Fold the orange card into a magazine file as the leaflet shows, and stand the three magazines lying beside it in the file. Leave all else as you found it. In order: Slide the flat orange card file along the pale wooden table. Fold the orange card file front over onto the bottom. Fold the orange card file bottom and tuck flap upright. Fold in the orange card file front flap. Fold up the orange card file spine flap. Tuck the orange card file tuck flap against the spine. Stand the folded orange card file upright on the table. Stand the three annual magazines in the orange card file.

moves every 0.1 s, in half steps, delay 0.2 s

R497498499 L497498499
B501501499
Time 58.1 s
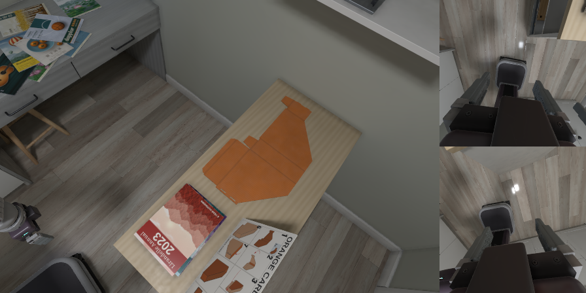C562 R409726214500600500568500427094e367619189 L375714280500600500568500427094e318624260

B504504497
B508509494
B512514490
B516518487
B520522484
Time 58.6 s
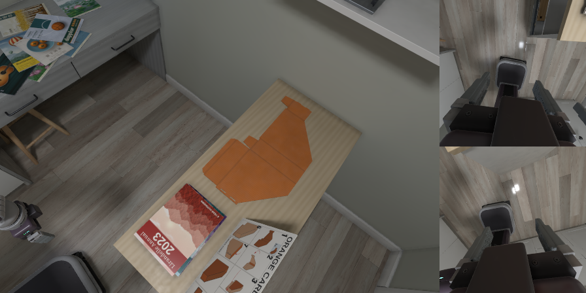C562 R409726216500600501567500426094e367619191 L376714282500600500567500426094e318624262

B524526481
B528530478
B532534476
B535537473
B538540471
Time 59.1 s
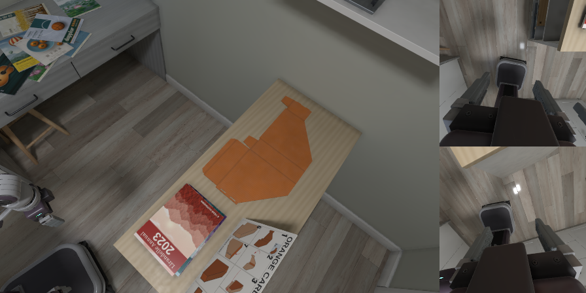C562 R410726227500600501562500421094e366619204 L381714296500600500562500422094e322624278

B541543469
B544546466
B546548464
B548550463
B549552462
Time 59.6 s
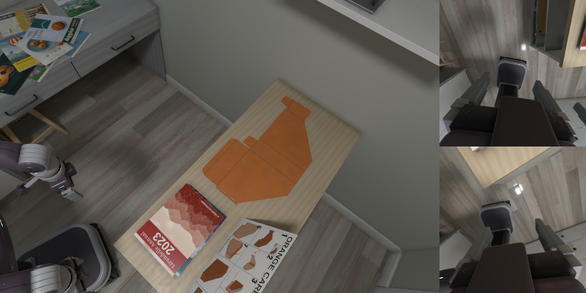C562 R413726246500600500552500415094e367619227 L393714317500600500553500415094e331624305

B550553461
B551554461
B552555460
B553555460
B553555460
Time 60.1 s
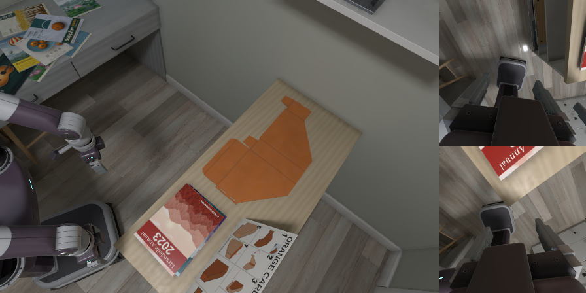C562 R420726269500600500540500408094e371619256 L410714343500600500540500408094e347624339

B552554460
B551553460
B550552462
B548551463
B547549464
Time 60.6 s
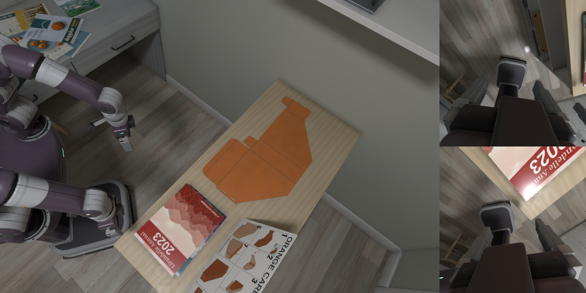C562 R431726291500600500526500403094e381619286 L431714366500600500526500404094e369624371

B545547466
B542544468
B539541470
B536538472
B533535474
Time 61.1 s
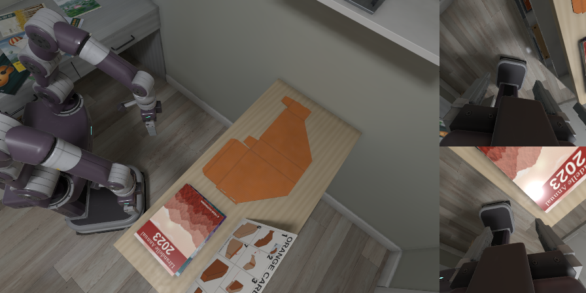C562 R443726309500600500514500401094e392619311 L453714383500600500514500401094e392624396

B529531477
B525528480
B522524483
B518520486
B514515489
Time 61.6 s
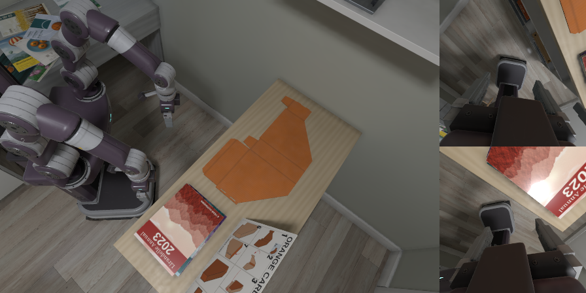C562 R452726320500600500505500400094e402619327 L468714393500600500505500400094e409624412

B510510492
B506506495
B502504498
B500506495
B500513489
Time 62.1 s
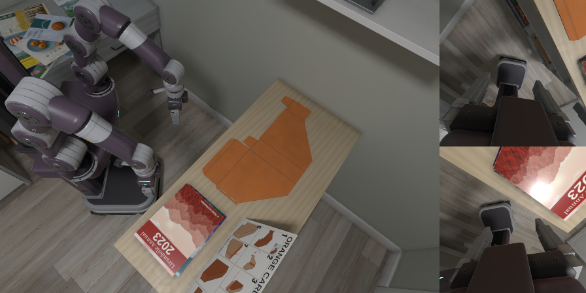C562 R456726324500600500502500400094e407619333 L474714396500600500502500400094e417624418

R499498503 B500523482
B501532476
B502539470
B503546464
B503552459
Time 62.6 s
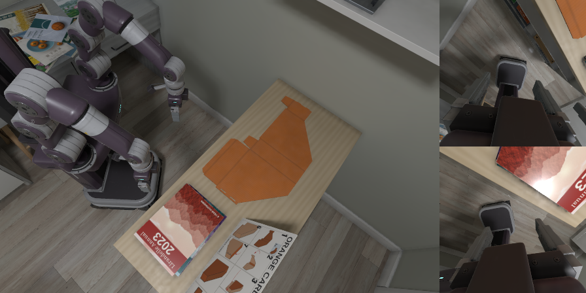C562 R452726330500600500496500400094e404619341 L475714401500600500496500400094e419624425

B504558455
B504563451
B505567448
B505570445
B505572444
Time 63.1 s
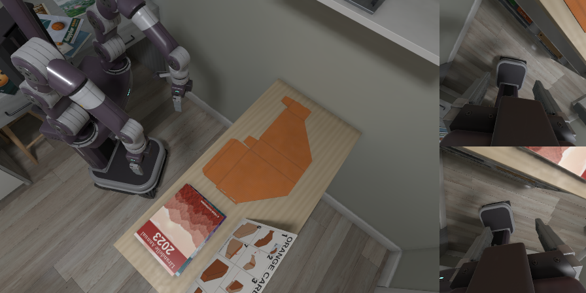C562 R444726347500600500480500402094e400619364 L478714413500600500480500402094e427624445

B505573443
B506572443
B506571444
B505569446
B504566449
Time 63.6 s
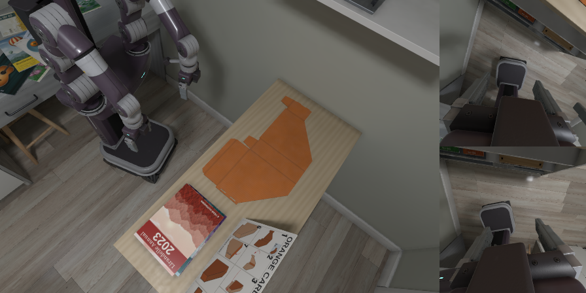C562 R439726371501600500460500408094e399619396 L486714428500600500460500408094e442624470

B504561453
B504556457
B503550461
B502543466
B502536472
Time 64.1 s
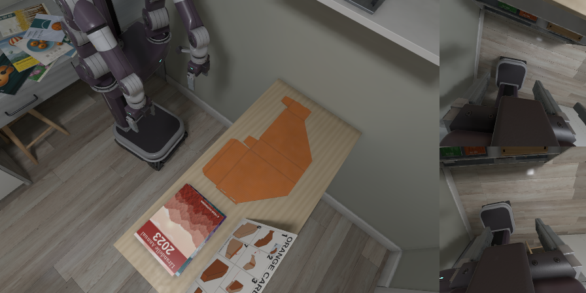C562 R439726392500600500444500417094e404619424 L495714440500600500445500417094e460624489

B502528478
B501520484
B500511491
hold
hold
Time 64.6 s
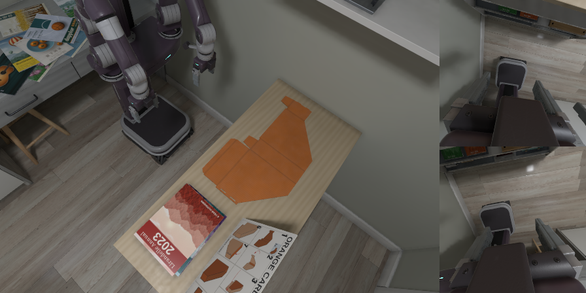C562 R441726401500600500438500422094e409619439 L501714445500600500438500422094e471624498

hold
hold
hold
hold
B506503493
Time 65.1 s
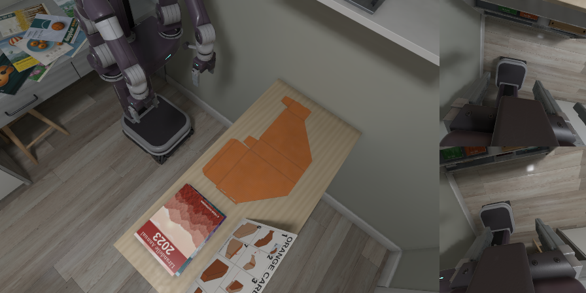C562 R440726401500600500437500422094e409619439 L500714445500600500438500422094e471624498

B514507483
B517509479
B511506486
hold
hold
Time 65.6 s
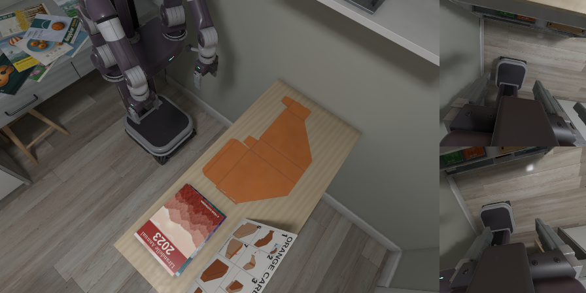C562 R442726399500600500434500425094e411619439 L504715440500600500434500425094e476624495

hold
hold
hold
hold
hold
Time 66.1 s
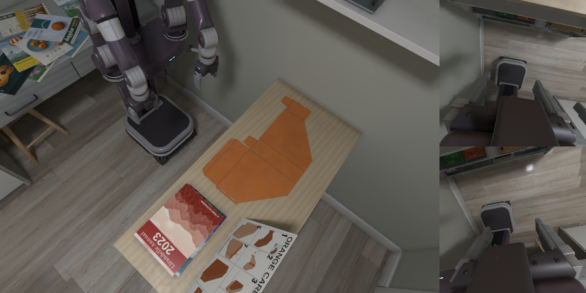C562 R441726399500600500434500425094e412619438 L503714439500600500434500425094e477624494

hold
R513498494501522497500 L512502497497482499500
R532500483499546496500 L529510490496462501500
R550502474500566493500 L544514483491444501500
R558502468501578490500 L553518479490432499500
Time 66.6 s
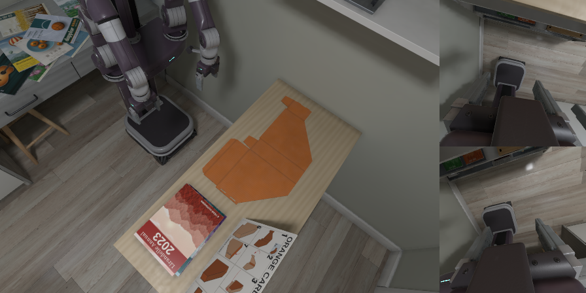C562 R443726398502600500426501433094e412619438 L505715439500600499441499419094e478624494

R560502467499586488500 L558516478490426499500
R560500467498588489500 L559518480490426499500
R562500466498588489500 L559516480487426499500
R562500463498586487500 L559516480487424499500
R562500463498586487500 L561516476486426497500
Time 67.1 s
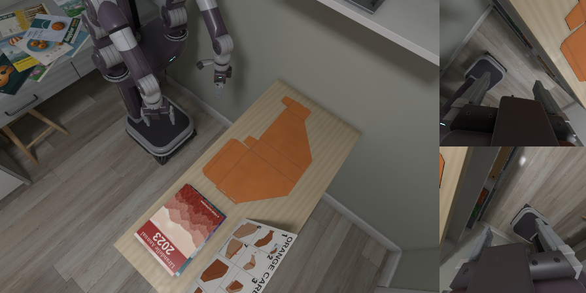C562 R459727389508600497400508500094e419623431 L520720433503600491500491400094e485629490

R566500461496584483500 L567518475482430495500
R583500452487566473500 L582516467472442487500
R602500440476544463500 L597512462460458476500
R613496435466520456500 L604508457453474466500
R613494435461502452500 L602504459453484462500
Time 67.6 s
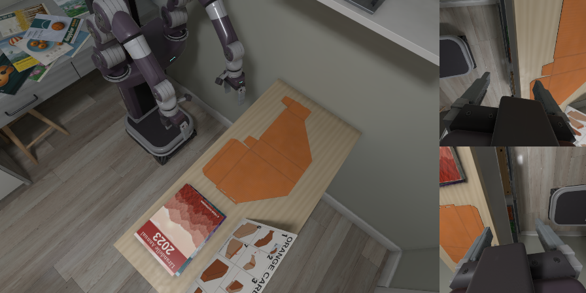C562 R478728378519597483426526562094e428627426 L539725425516596478555473421094e492634486

R590492447463496459500 L580500468461492466500
R563492461471496471500 L559498477471496474500
R553490472476496475500 L550496481476496478500
R553492472477496477500 L547498481477496479500
R564494467476494475500 L557500477476494478500
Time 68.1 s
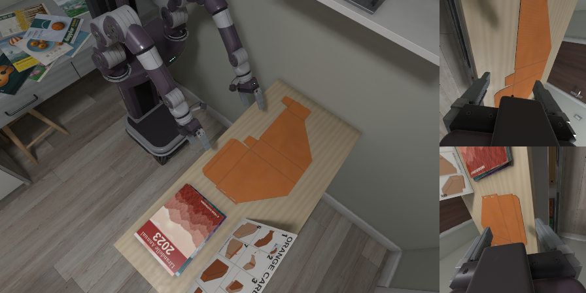C562 R502727364547577458443563553094e436634422 L561726417544576452551435443094e498639486

R579496457474494472500 L572502474473494474500
R591498449474496472500 L582506472475494476500
R598502445477496477500 L590506469478494478500
R601506442483496482500 L594508469483492482500
R604508443486494486500 L596510467486492486500
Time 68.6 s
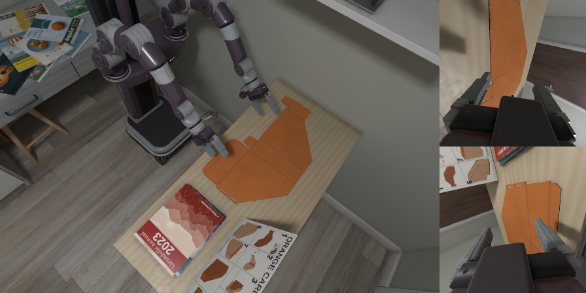C562 R522727353564555446459584536094e445645417 L579727410559555441539416461094e505649482

R599508444487496487500e531556482 L592510468488494486500e501708519
R585506451489496488500 L579508474489496488500
R573508459489496488500 L569504481489494488500
R557504470492498491500 L559502487491496489500
R536500481494498494500 L537504495494498492500e521558491
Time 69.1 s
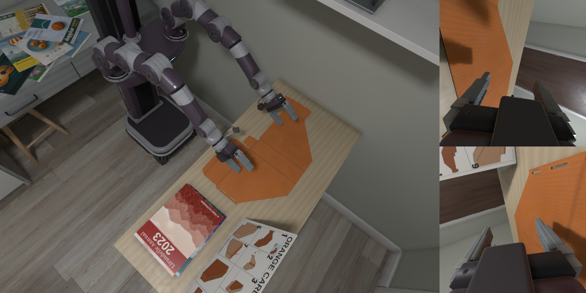C562 R549730338572541444468591526094e460671407 L604730401568541440531409473094e514684479

R516496492495498496500 L515496497
Re500526500
Re498520504 L498494501
Re498518504 L498498501500500500500
Re498518504
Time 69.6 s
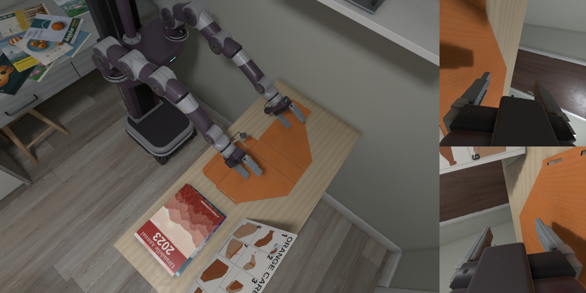C562 R554731335573538443470593523094e462679406 L609731400570537440528407476094e517691479

Re498518504
Re499516503
R495496503 L495494503
hold
R495496503
Re498516504
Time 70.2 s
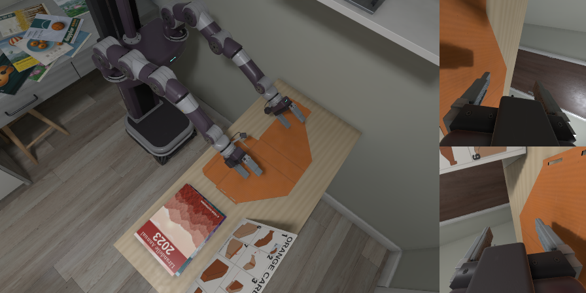C562 R554731335574537443470593523094e462679406 L609731400570538440529407475094e517691479

Re498518504
Re503508498 Le500514500
hold
hold
R499516503 L498512501e505506497
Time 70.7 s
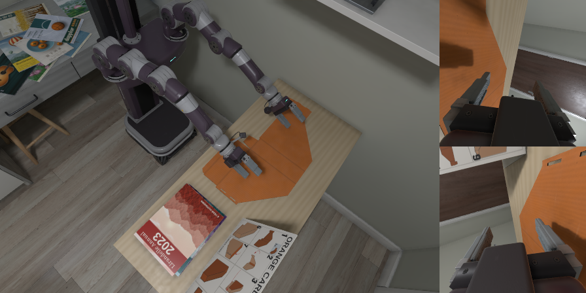C562 R554730335573537443470593523094e461678407 L609731400570538440528407476094e517691479

R499546503500502500500 L498538501e511512491
R498558501 L497548502e511516491
R498542501 L497536502
R497520502 L497518502
R495508503 L497510502e503508498
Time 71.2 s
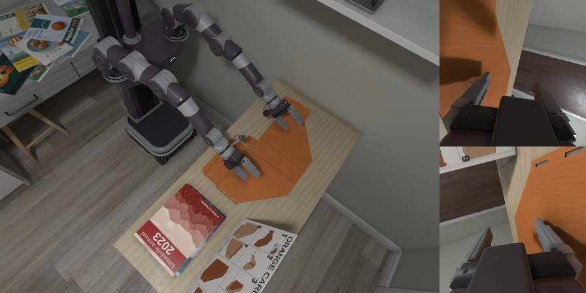C562 R554740335573538443470593523094e463686406 L609738400570538440529407475094e518694478

R497510502 L497508502e505502497
Le503502498
hold
hold
R486510512 L486508512
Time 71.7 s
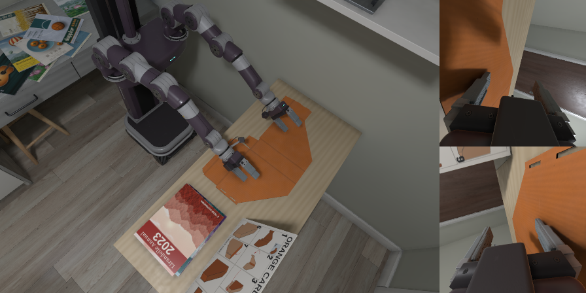C562 R554741335573536443471593523093e463687406 L609740400571537439528407476093e519694477

R472510523 L475510524
R456510539 L458510538
R446510548 L446510548
R438510555502498503500 L440510554
R435510558 L438510555
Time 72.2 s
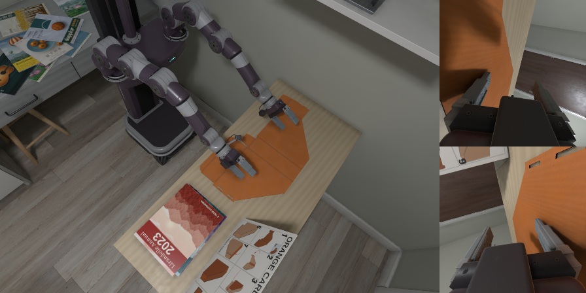C562 R549741339573536442472593522092e462679407 L604740403571536439527407477092e516688479

R435510558 L437510556
R435510558 L437510556
R436510559 L436510555
R437510556 L437510554
R442510553505498504500 L441510552
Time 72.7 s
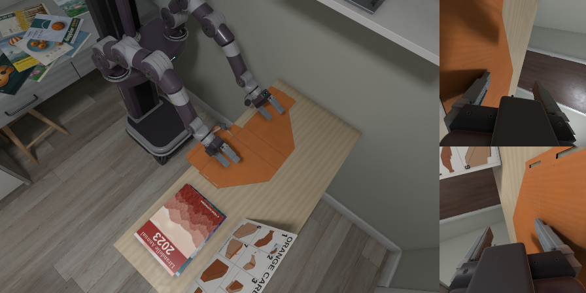C562 R533741353574535442472594522093e458664411 L588740417571536439527407477093e507674487

R447510547 L446510545
R457510540 L458510535
R468510531502498503500 L469510525
R478510522 L479510519
R486510514 L484510513
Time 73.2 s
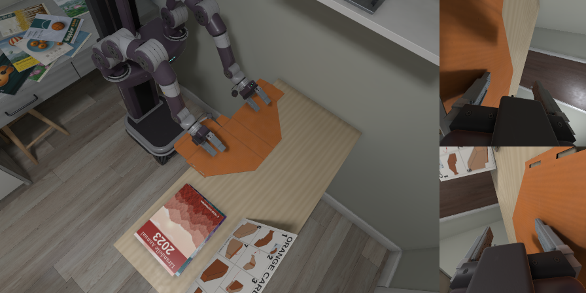C562 R519741365574536443472593522093e454656414 L575740429571536439527407476092e500666493

R489510509
L493508504
hold
hold
R496498505 L495498503
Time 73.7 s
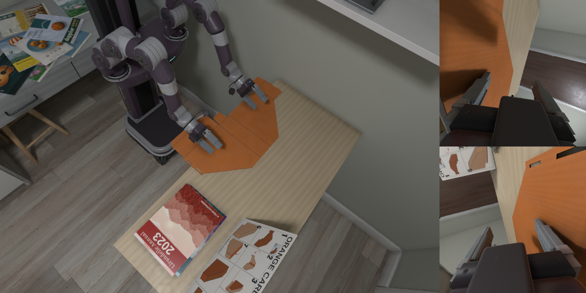C562 R517741367574536443471593521092e454655415 L572740431571536439527407476092e499665494

R494488506 L493488504
R492476513 L494474509501498502500
R484466523499500498500 L494466521499496498500
R463476553496502493500 L487476557496486493500
R446492584492504488500 L482490591492476488500
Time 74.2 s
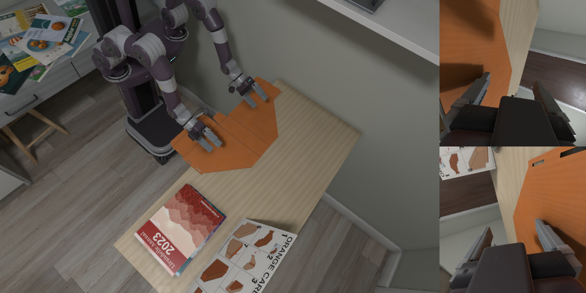C562 R516738369574537444470593522094e452652416 L571737432571537440528407476094e497662495

R434500599489504488500e511506524 L478498611493472486500e482492524
R432500600489504488500e512510521 L477500614493470486500e493492514
R432502600488506486500e512514526 L476500612493470486500e500496507
R436504598488506486500 L478500611492470484500e508502504
R442502589489506488500 L480500600493472486500e511508502
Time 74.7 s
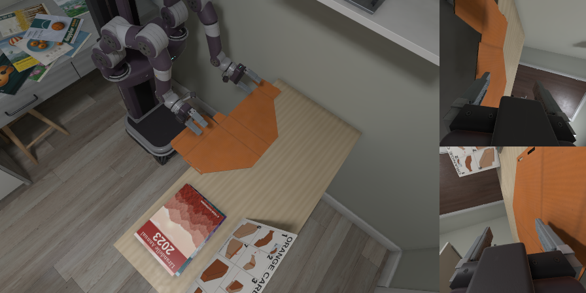C562 R500735391575526440479596517094e454651425 L565735457585526455523403487094e492658501

R452500575491504489500 L482500584495476489500e515508497
R463500556492502491500 L485500565496482491500e513510498
R472500538494502494500 L489498545497488492500
R483500521 L493500526499492496500
Re521514513
